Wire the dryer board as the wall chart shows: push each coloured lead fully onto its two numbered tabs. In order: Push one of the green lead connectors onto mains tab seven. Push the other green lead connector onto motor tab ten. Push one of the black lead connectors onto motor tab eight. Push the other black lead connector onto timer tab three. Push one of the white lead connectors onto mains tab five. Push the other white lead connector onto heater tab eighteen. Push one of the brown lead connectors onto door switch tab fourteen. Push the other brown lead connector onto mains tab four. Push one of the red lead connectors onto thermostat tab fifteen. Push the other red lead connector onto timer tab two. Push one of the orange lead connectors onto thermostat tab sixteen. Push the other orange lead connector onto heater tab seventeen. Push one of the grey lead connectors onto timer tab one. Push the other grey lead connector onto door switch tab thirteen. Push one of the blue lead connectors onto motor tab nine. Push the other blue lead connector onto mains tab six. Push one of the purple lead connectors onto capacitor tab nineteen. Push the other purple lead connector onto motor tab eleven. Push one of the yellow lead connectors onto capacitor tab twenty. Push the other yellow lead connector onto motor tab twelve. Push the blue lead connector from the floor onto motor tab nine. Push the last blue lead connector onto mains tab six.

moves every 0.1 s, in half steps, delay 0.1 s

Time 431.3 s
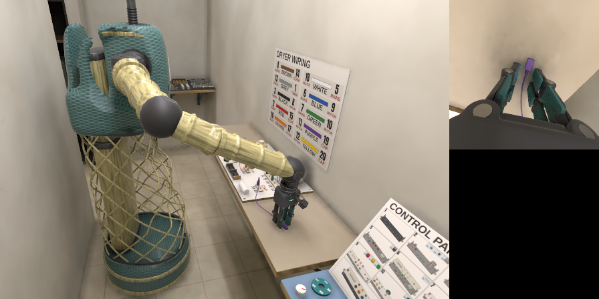C526 R567679465498600505410500456026e466566434

R501504503500500500490
R501504503501500498497
R501504503503500499492
hold
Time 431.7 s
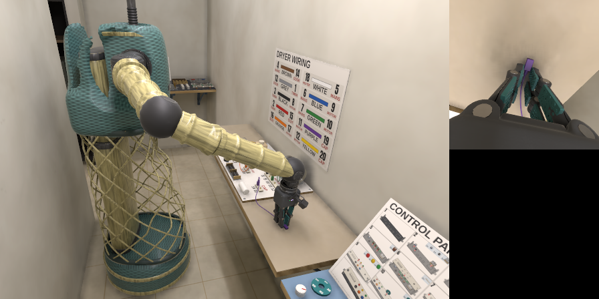C526 R567679465498600505410500457012e466566434

hold
hold
hold
R501504503500498500507
hold
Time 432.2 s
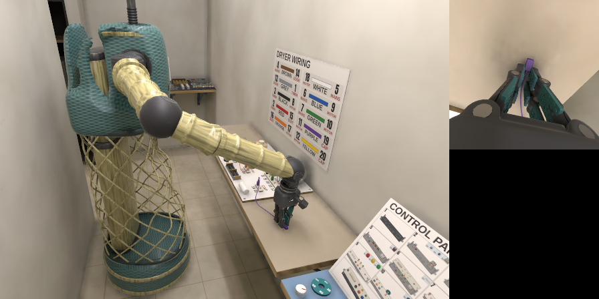C526 R567680465498600505410500457011e466567434

hold
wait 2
R499492506504502502500
R496478514506504502500
R492454525507508503500
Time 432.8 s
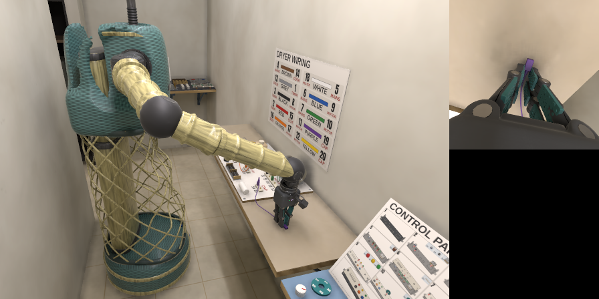C526 R567679466497600506410500456011e466566434

R487428536509510504500e476488490
R483404549513514506500
R481392559517516507500
R484388574520516509500
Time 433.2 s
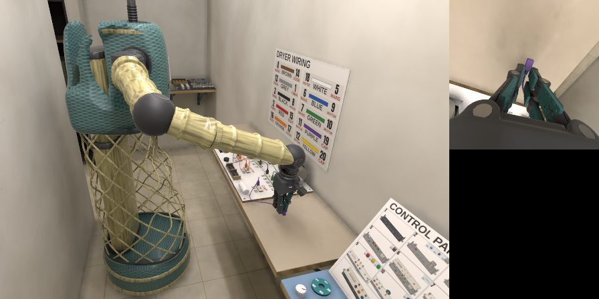C526 R565665473496599513407501464011e461563432

R489390587523514508500
R497404603525508508500
R502418616527504509500e525492513
R507428627528502510500e535500515
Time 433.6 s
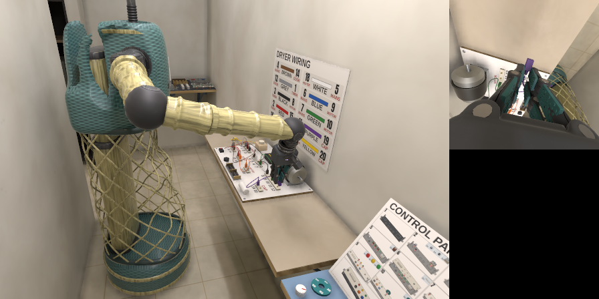C526 R563642491493596529404501473011e458558431

R508432629528500510500
R509432630529500508500
R509440630529500508500
R510472624531500509500
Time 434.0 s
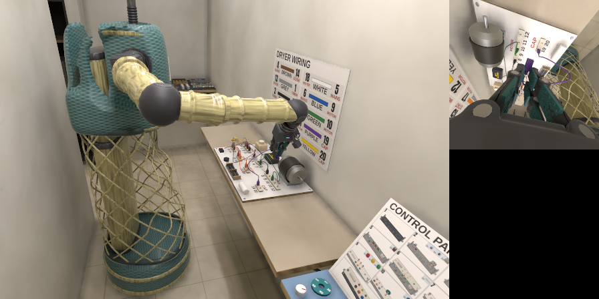C526 R565627518488587547403500474011e467557435

R513514608534500508500
R512572559530500506500e531554520
R509616510524500506500
R505638483520502504500
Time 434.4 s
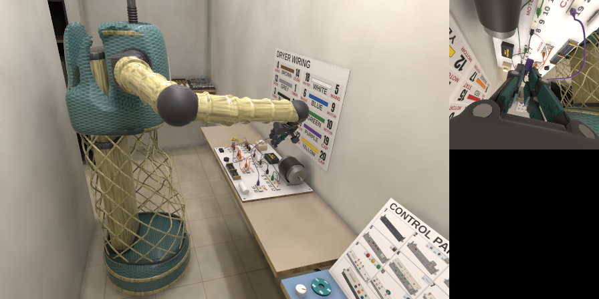C526 R567629539482575564404500473011e477562440

R505634478516502503500
R506612476510502502500
R507588475
R505558478500500500500
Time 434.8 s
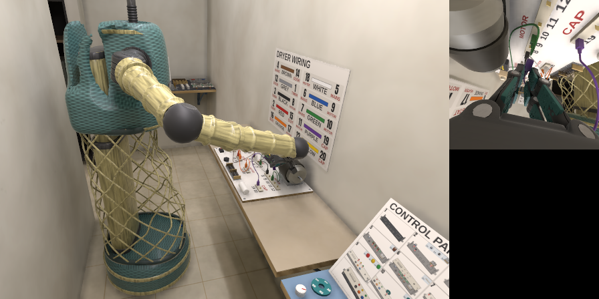C526 R568656534480565573403500474011e479575443

R503534484
R503516493
hold
hold
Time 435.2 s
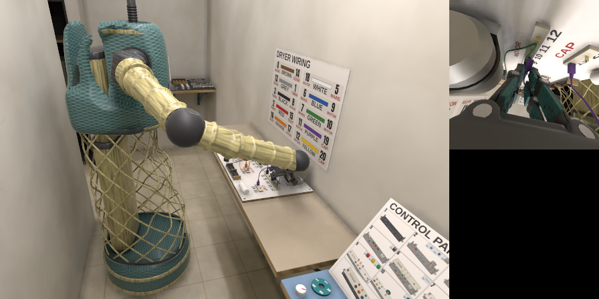C526 R569665531480565574403500474011e480578444

hold
R491486501
R482474497
R473472493
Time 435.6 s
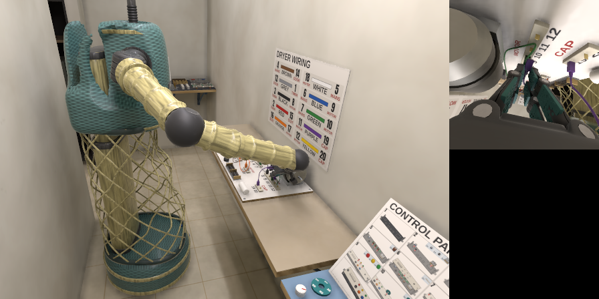C526 R568663530480565573403500474011e480577444

R466480494
R468500493
R475518493
R487528499
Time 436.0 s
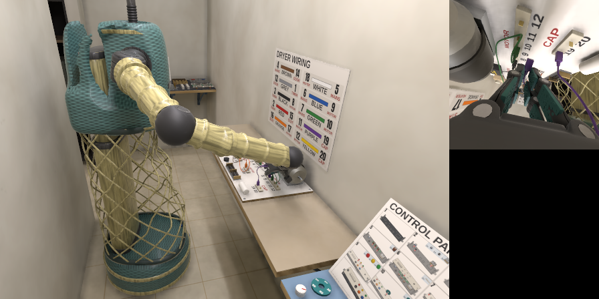C526 R562661529480565573403500474011e474575440

R502528501
R517518505
R528508510
R534502512
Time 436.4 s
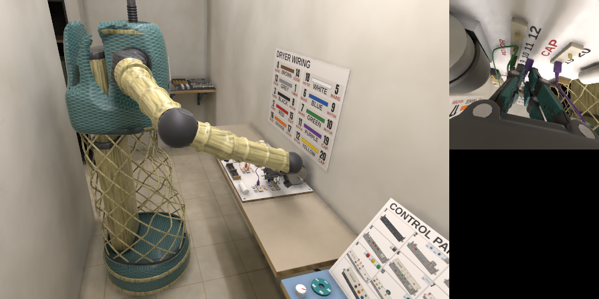C526 R563666529480565573403500474011e475577441

R534498512
R527496509
R517494505
R504494502
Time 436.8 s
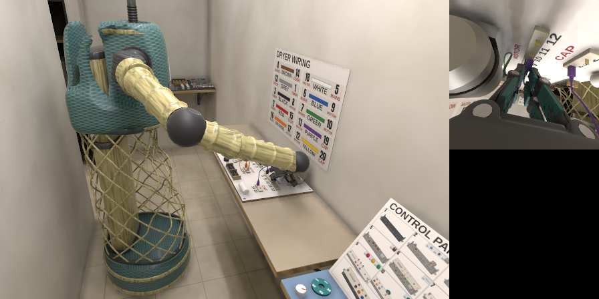C526 R570666531480565573403500474011e481578445

R496494500
R494496499
hold
R499498502
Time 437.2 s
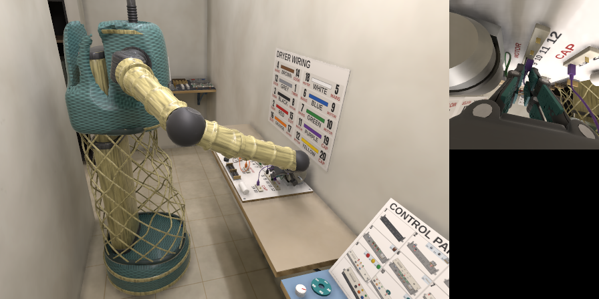C526 R569665531480565573403500474011e481577445

hold
R499500502
R498506504
R498514506503500499500
R498512504
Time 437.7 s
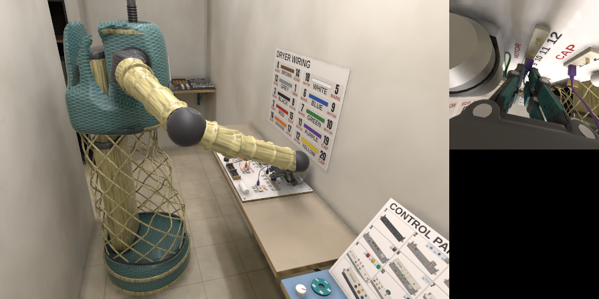C526 R569666531480565574403500474011e481577445

R500508500
R502502496
R502502496
R503500493
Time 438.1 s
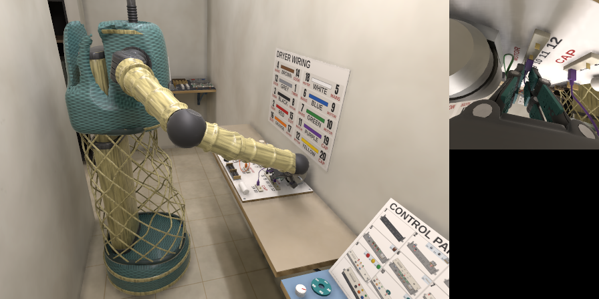C526 R569668531480564574404501474011e481579445

R502500490
R504498486
R504498485
R504500485
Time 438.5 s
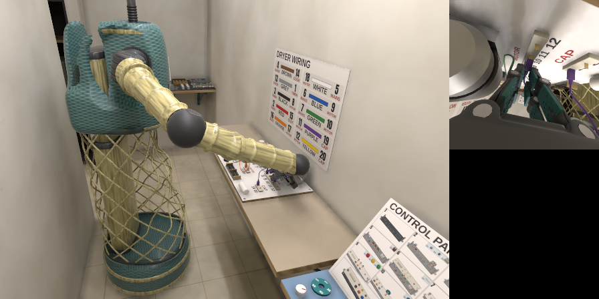C526 R570667530480563575404501474012e481579445

R504502486
R504504486
R505504489
hold
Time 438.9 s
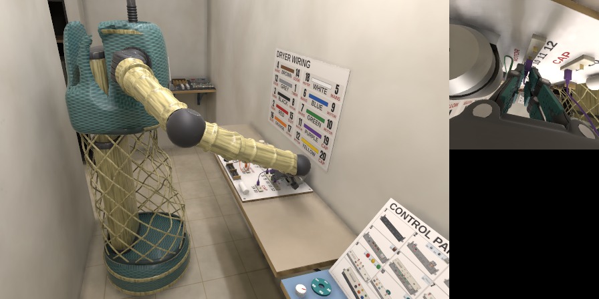C526 R570667528480563575404501474012e481579445

R502504494
hold
hold
hold
R501504494496500498490
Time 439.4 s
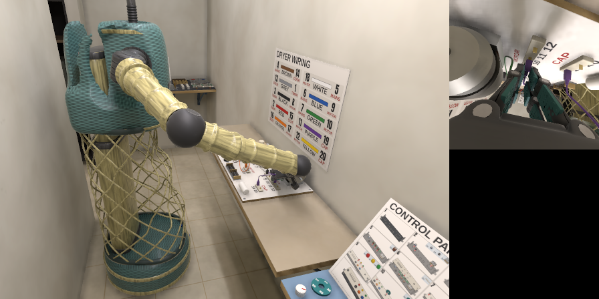C526 R570667528480563575403501474011e481579445

hold
hold
hold
R503504493502500501500
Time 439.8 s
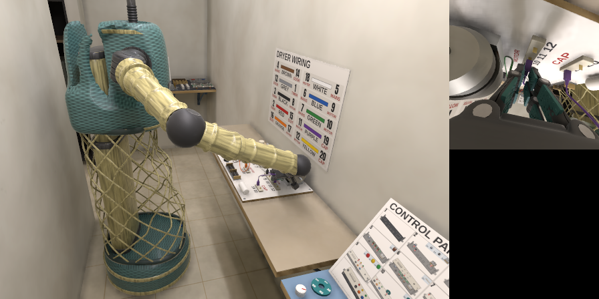C526 R570667528480564575404501474011e481579445

R503504488511500505500
R503506488514502504500
R501510492
R502514496
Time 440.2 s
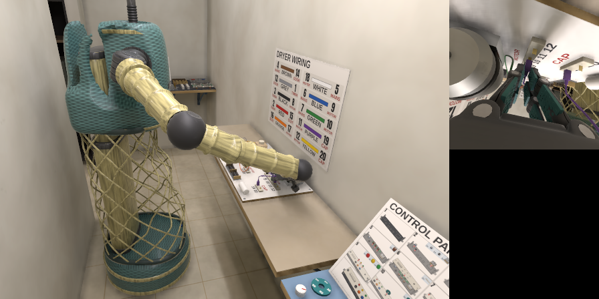C526 R570667527479557579403501474011e481581445

R501518498496500500500e501510503
R501522498
R501524498
R500522500
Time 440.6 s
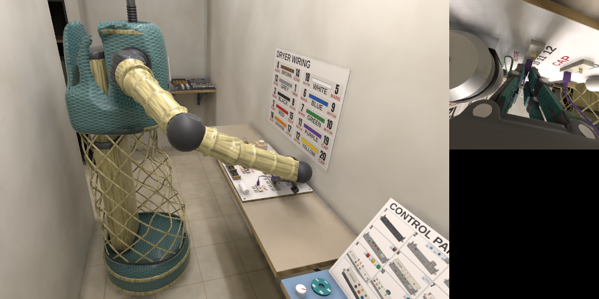C526 R570669527479557579403500474011e481583446

R500526500
R499532502
R504504500500500500500
R503500499
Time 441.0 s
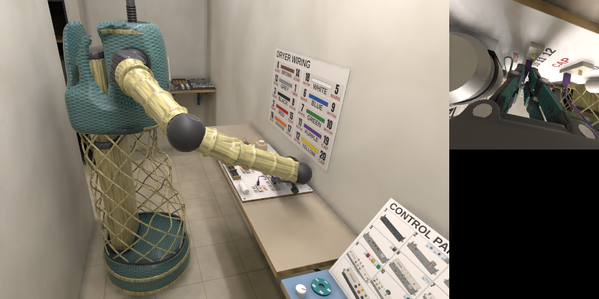C526 R570669527479557580403501474011e481583446

R503500499498500499500
hold
hold
hold
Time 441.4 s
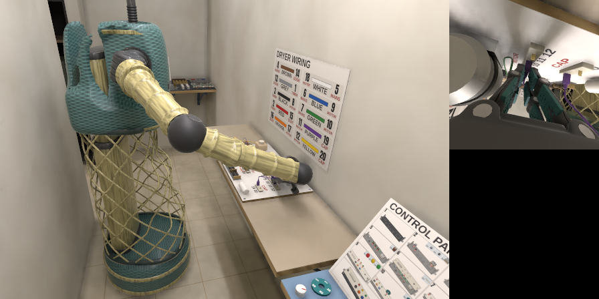C526 R570669527478556580404500473011e481583446

R501500498498502499500
R501498498
hold
R501498498498500499500
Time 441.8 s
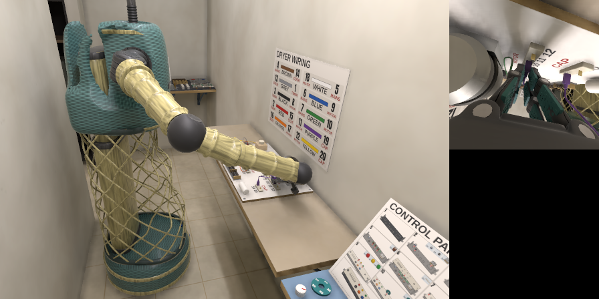C526 R570669527479557580403500474011e481583446

hold
hold
R499500502500500500500
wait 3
R500500500500500500515
hold
hold
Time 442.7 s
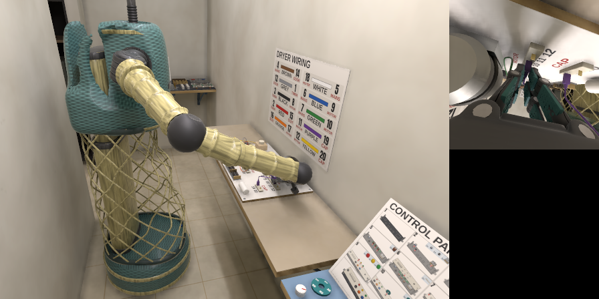C526 R571669527479557580403500474017e481583446

R499498502
R499494497
R503486488498500499500
R508470471
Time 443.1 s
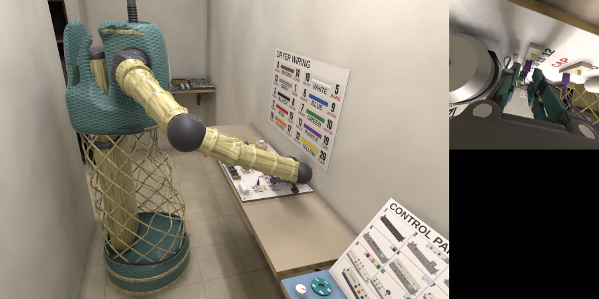C526 R571669526479557579403500474026e481582446

R512450451
R517428435496500498500
R521410426485500496500
R521400426471500492500e473444476
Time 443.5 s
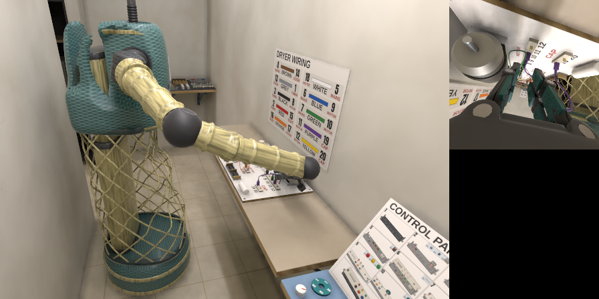C526 R574656514480560578403501474026e478577443

R518394434453500488500e469438476
R514396447439498485500
R512394462430496481500
R500404489431488479500
